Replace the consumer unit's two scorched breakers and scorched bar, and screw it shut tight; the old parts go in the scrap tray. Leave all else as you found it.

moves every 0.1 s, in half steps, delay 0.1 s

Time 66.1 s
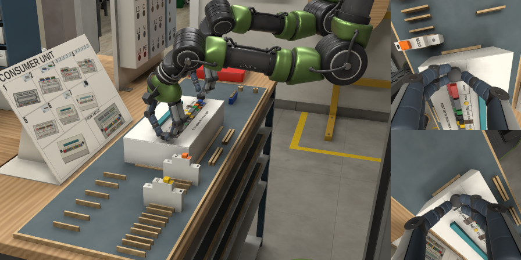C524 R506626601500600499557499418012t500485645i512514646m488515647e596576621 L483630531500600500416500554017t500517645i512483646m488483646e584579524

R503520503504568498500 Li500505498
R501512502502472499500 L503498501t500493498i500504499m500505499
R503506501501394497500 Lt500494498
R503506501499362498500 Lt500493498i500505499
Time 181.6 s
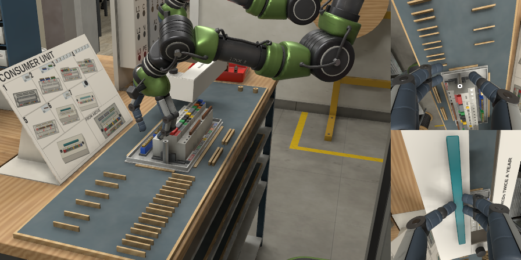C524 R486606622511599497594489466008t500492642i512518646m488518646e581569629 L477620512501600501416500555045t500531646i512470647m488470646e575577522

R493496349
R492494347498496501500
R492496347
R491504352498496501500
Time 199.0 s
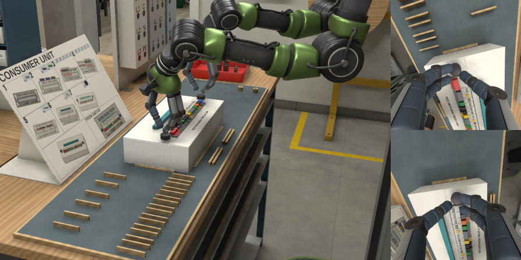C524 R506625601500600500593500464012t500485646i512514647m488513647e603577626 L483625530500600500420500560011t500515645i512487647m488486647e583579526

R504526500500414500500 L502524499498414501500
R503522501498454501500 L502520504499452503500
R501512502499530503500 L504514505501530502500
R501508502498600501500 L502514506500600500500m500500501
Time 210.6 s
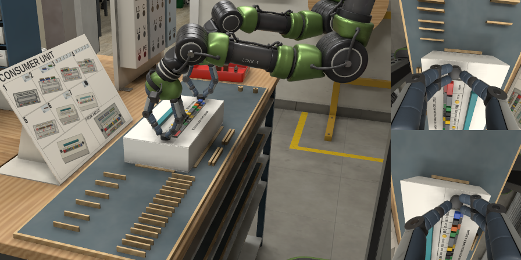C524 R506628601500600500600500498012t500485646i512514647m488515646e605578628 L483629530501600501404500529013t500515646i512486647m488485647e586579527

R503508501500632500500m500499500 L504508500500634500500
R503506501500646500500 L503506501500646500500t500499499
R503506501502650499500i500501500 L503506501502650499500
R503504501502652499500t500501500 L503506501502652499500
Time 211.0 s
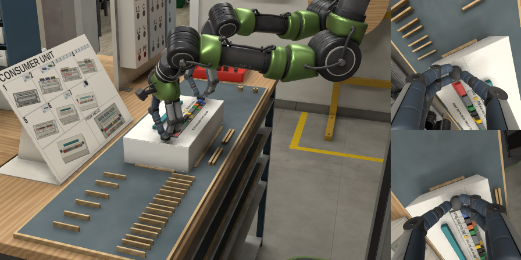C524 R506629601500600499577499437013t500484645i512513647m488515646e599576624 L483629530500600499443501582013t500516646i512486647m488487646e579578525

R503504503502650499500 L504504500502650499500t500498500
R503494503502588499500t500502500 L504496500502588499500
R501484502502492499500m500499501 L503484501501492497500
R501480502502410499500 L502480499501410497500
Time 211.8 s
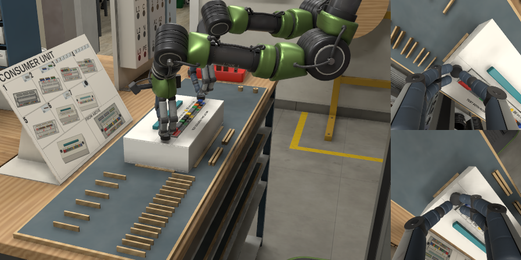C524 R506626601501600500566499425011t500486645i512515647m488513647e597575623 L483626530501600500457501590011t500514646i512486647m488486647e576577525

R499518503498362501500 L499518503499362503500
R496522502499406503500 L498522501499406503500
R498518501499492503500 L498518501499492503500
R503510501498574501500 L503510501498574501500
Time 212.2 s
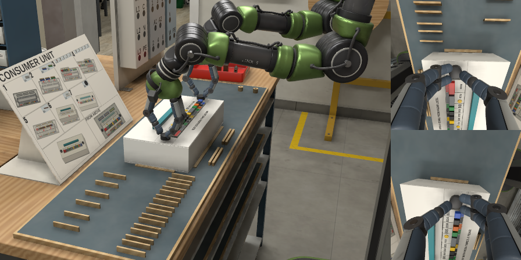C524 R506628601501600501600499495012t500485645i512515647m488514647e605578628 L483628530501600500405501532012t500515646i512486647m488486647e586579527

R504508500498624501500m500499500 L503508501500624500500
R501506502500642500500 L503508501500642500500
R503506501502648499500i500499500 L503508501502648499500
R503504503502650499500t500501501m500498500 L503506501502650499500
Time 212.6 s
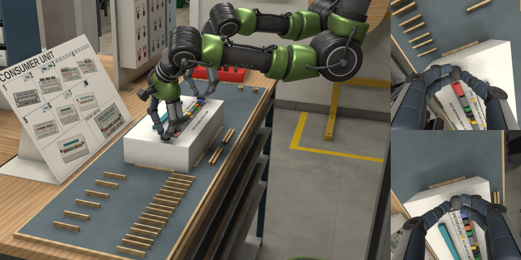C524 R506629601500600499582499443014t500484645i512515646m488515647e600576625 L483629530500600499436501577012t500516646i512486647m488486646e580578526

R503504503502652499500 L504506500502652499500
R503498503502622499500t500502501 L504500500502622499500
R503488501504532498500 L503490501502532499500
R501480502502440499500m500497499 L503482501501440497500
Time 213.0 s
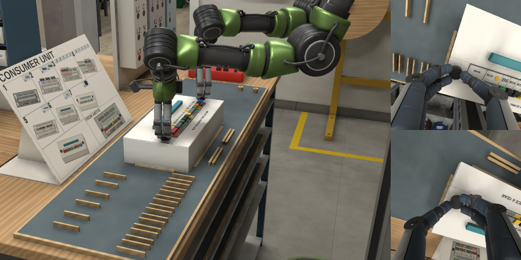C524 R506629601499600499511499401013t500484646i512515647m488515647e588571619 L483629530499600499516501599013t500516646i512486647m488487646e567574524

R503482501502380499500m500498499 L504482500502380499500m500499501
R505488502500360500500m500500499 L507486501502360499500
R505494502501354502500t500499499m500501500 L506492504501354502500
R503500503501354502500 L502500504499356503500
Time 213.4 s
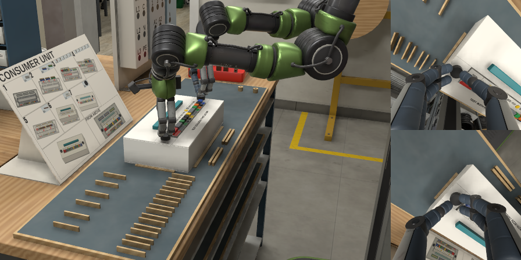C524 R506627601501600499559499419010t500486646i512514647m488513646e595575622 L483627530501600500465501594012t500515646i512486647m488486647e575577524

R501512502501358502500 L499512503499360503500
R498522501499378503500 L496522502499378503500m500501499
R498522501499456503500 L498520501499456503500
R501512502499544503500 L501512502499542503500
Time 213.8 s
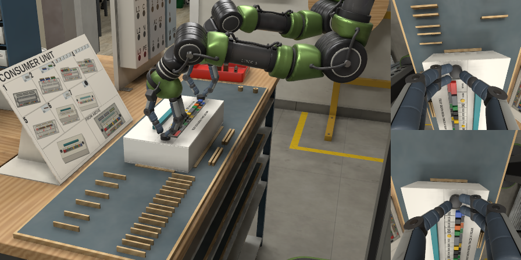C524 R506628601501600501600499491012t500485645i512514647m488514646e605578628 L483628530501600500407501536012t500515646i512486647m488486647e585579527

R503508503498610501500 L504508500500608500500
R503508501500638500500 L503508501500638500500
R501506502500648500500i500501500 L503506501500648500500
R502506504502650499500 L503506503502652499500m500500501
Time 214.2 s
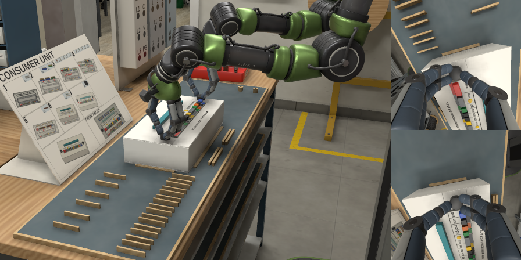C524 R506629601500600499587500451012t500484645i512514646m488514646e601577625 L483629530500600499429501571013t500516646i512486647m488486646e581578526

R503504503502650499500t500501501 L505506502502652499500
R503504503502648499500 L504504500501648497500
R503502503502610499500 L504504500501610497500m500499501
R503502503504562498500 L504504500503562497500
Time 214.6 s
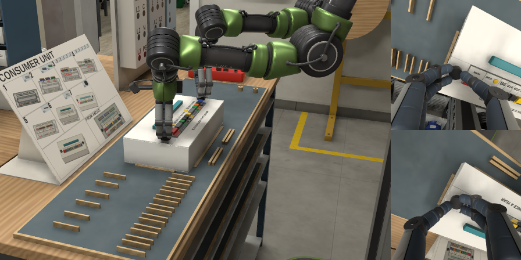C524 R506629601499600499517499401012t500485645i512514646m488515647e589572619 L483629530499600499511501599013t500516646i512486647m488487646e568574524

Lt500498500
R503504501501508497500m500498500
Ri500499501 Lt500497499m500498501
L504504500
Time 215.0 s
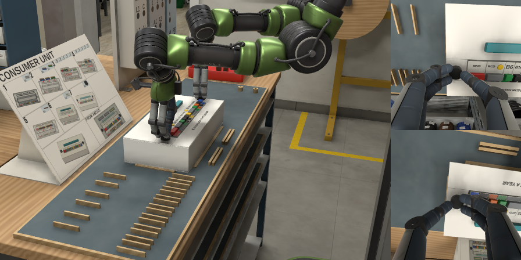C524 R506629601499600500491500400012t500485646i512515646m488515647e585569618 L483629530499600500536500593013t500516646i512486647m488487646e563573523

Rt500499501m500498500
R503504503500500500500t500499500i500499500 L504502500500498500500
R503494501500462500500 L504494498500462500500
R501484502500414500500m500498499 L502482499500414500500
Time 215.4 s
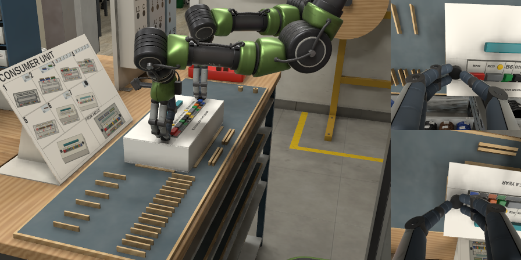C524 R506629601500600500491500400012t500485646i512514647m488514647e584569618 L483629530500600500536500593013t500516645i512486647m488486647e563573523

R501482502500374500500m500498499 L502480499500376500500
R503484503501360502500m500500499 L503484503500358500500
R505492502501354502500t500501500m500501500 L503492503500354500500t500501501m500501500
R503498503501354502500 L503496503501354502500
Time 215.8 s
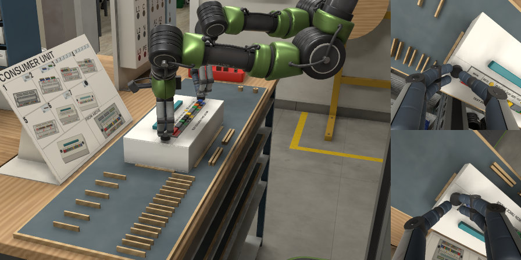C524 R506627601501600499551499414012t500484646i512514647m488513646e594574621 L483627530501600499474501597011t500514645i512486647m488485647e573576524

R501508502501358502500 L501508502499358503500
R498520501499362503500 L499520503499362503500
R498522501499422503500 L499522503499422503500
R500516500497510503500 L499514503499510503500
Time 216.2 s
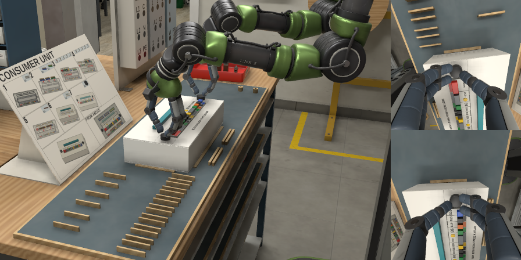C524 R506628601501600501599499484011t500485646i512514647m488513646e604578627 L483628530501600500409501542012t500515646i512486647m488486647e585579527

R503510501498588501500t500499500 L503508501498588501500
R503508501498628501500 L503508501500630500500
R503508501500644500500i500501500 L503508501500646500500m500500499
R503508501502650499500 L503508501502650499500
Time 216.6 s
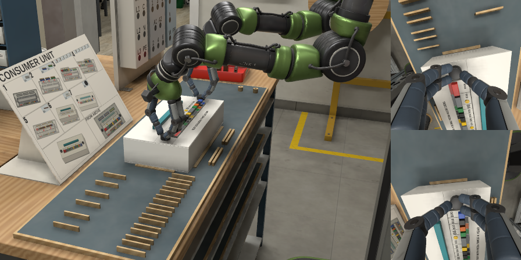C524 R506629601500600499591499459012t500485645i512513647m488514646e602577626 L483629530500600499424501565012t500515646i512486647m488487647e582578526

R503506501502652499500 L503506501502650499500t500500499m500499500
R503504503502652499500 L504504500502650499500
R503498503502606499500i500501500 L504498500502606499500
R501486502504512498500 L503486501501514497500t500499500
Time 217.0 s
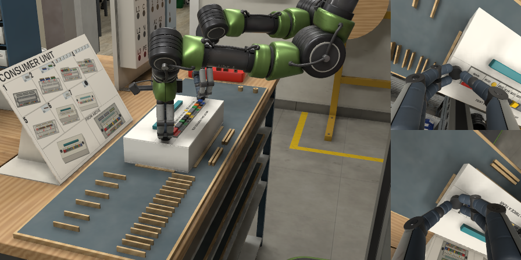C524 R506629601499600499525499403012t500485645i512514646m488514646e590572620 L483629530499600499502501600013t500516645i512486647m488487646e569575524

R501480502502424499500i500501500 L503480501501424497500t500498500
R503482501502374499500 L504480500502374499500
R507488501500358500500 L508488503502358499500t500499500
R505494502501354502500 L506494504501354502500
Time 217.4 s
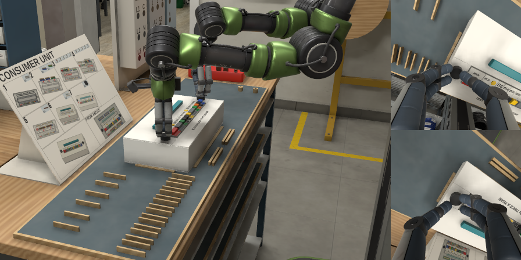C524 R505627601500600499544499410013t500484646i512515646m488514646e593574621 L483627530500600499482501598012t500515645i512486647m488486646e572576524

R502504504501356502500i500499500 L502502504501356502500
R499516503501360502500 L498516501499360503500
R498524501499390503500 L496522502499392503500
R500520500499474503500 L499520503499474503500
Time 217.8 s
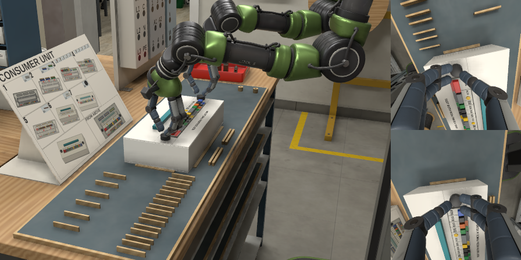C524 R506627601501600501597499476012t500484646i512514646m488514646e603577627 L483627530501600500413501549012t500515645i512486647m488486646e584579526

R503510501498558501500 L503510501499558503500
R504508500498618501500 L504508500498616501500
R501508502500640500500t500501500 L503508501500640500500t500500501m500500501
R501506502500648500500 L503506501500648500500m500500501
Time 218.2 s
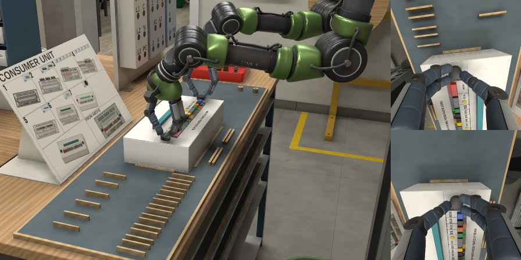C524 R506629601500600500594500467013t500484646i512514646m488514646e603577626 L483629530500600500418500558012t500515645i512486647m488486646e583579526

R503506503502650499500t500502500 L503506503502652499500
R503504503502652499500 L504506500501652497500
R503502503502636499500 L504502500501634497500
R503490501502552499500 L504492500501552497500
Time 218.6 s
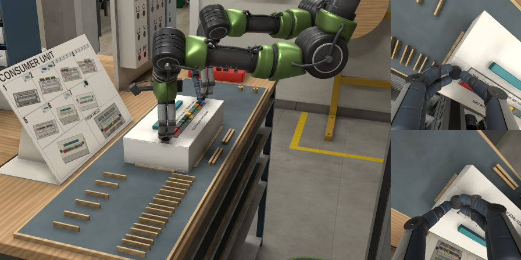C524 R506629601499600499534499406013t500484646i512514646m488515647e591573620 L483629530499600499493501600012t500516646i512486647m488487646e570575524

R501480502502456499500 L503482501501456497500t500499500
R503480501502388499500m500498500 L504482500502388499500
R505486502502362499500m500499500 L505484502502362499500t500499499
R507494501503354501500t500499500 L506492504501356502500
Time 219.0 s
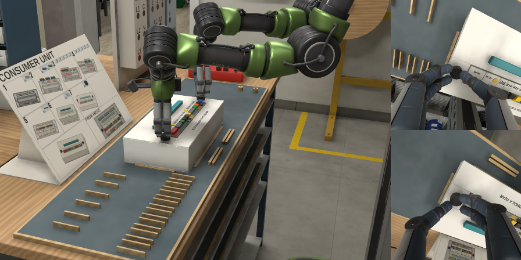C524 R505627601500600499536499407011t500486646i512514647m488514647e592573620 L483627530500600499491501600012t500515646i512486647m488486647e571576524

R503500503501354502500m500501500 L502498504501354502500
R499510503499358503500 L499510503499358503500
R498522501499368503500 L498522501499368503500
R498522501499438503500 L498522501499438503500
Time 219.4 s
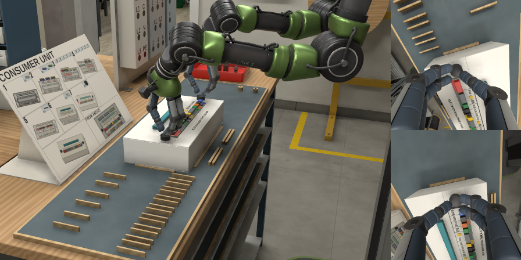C524 R506627601501600500595499468012t500485646i512514647m488514647e603577626 L483627530501600500417501556012t500515645i512486647m488486647e583579526

R501514502499528503500 L501514502499528503500
R503508501498600501500m500499500 L503508501500600500500
R503508501500634500500 L503508501500634500500
R501506502500646500500t500501500 L503508501500646500500
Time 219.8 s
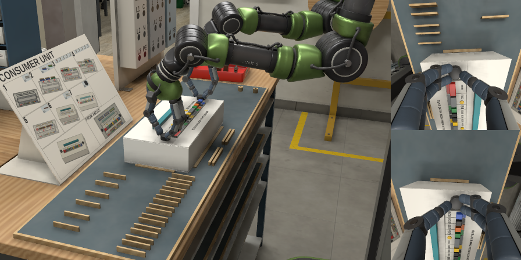C524 R506629601500600500597500474013t500484646i512514646m488515646e604577627 L483629530500600500414501551012t500515645i512486647m488487646e584579526

R503506501500650500500 L503506501500650500500
R503504503502652499500 L503506501502652499500
R503504503501650497500 L504504500502650499500m500499501
R503502503504620498500t500501500i500501501m500498500 L504504500504620498500t500499501m500498501
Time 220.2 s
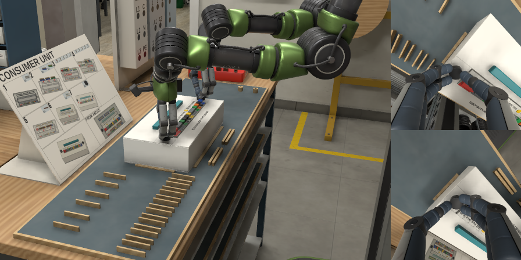C524 R506629601499600499542499409013t500484645i512514646m488515647e593573621 L483629530499600498484501599012t500516645i512486647m488487646e572576524

R503502503504572498500 L505504502503572497500
hold
Lm500497501
Rt500501500m500497499 L504504500t500499500
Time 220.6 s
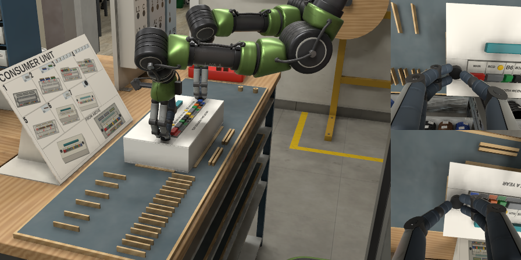C524 R506629601499600500491500400013t500485645i512514647m488515647e585569618 L483629530500600500536500593012t500516646i512486647m488487646e563573523

hold
hold
R501496502500472500500 L502496499500470500500
R501486502500424500500i500499500m500497499 L502486499500422500500t500499499
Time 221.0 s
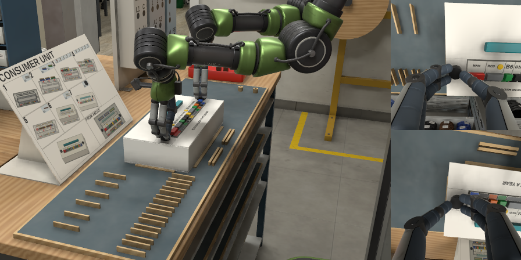C524 R506629601499600500491500400013t500485646i512514647m488515647e584569618 L483629530500600500536500593013t500515646i512486647m488485647e563573523

R500482500500380500500 L502480499500382500500m500501500
R503484501500360500500m500499500 L503484501500362500500
R505492502501354502500m500501500 L503490503501356502500
R503496503501354502500 L504496505501354502500t500501501
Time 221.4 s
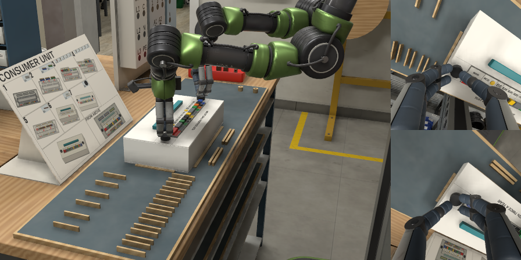C524 R506627601501600499548499412011t500485646i512514647m488512646e593574621 L483627530501600499479501598012t500514645i512486647m488485647e572576524

R501506502501356502500t500499500 L502504504499356503500
R498518501499362503500 L501518502499360503500
R498522501499406503500 L498522501499406503500
R501518502499492503500 L499518503499492503500
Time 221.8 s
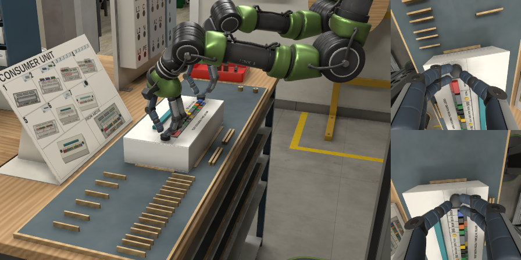C524 R506628601501600501598499481012t500485646i512514647m488513646e604577627 L483628530501600500411501546013t500515646i512486647m488486647e584579527

R503510501498574501500 L503508501498574501500
R503508503500624500500 L503508501500624500500
R501508502500642500500t500501500m500500501 L503508501500642500500t500500499
R503508501500648500500i500501500 L503506501502648499500t500499499
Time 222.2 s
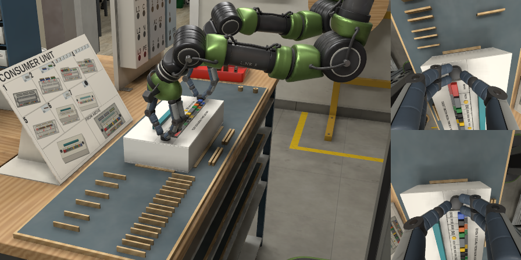C524 R506629601500600499593500462013t500484645i512513647m488514646e602577626 L483629530500600499421501561013t500516646i512486647m488486647e583579526

R503506503500650500500 L503506501502650499500
R503506503502652499500t500501500 L503504501502652499500
R503500503504622498500 L505500502502622499500t500498500m500499500
R503490501504532498500 L503488501502532499500
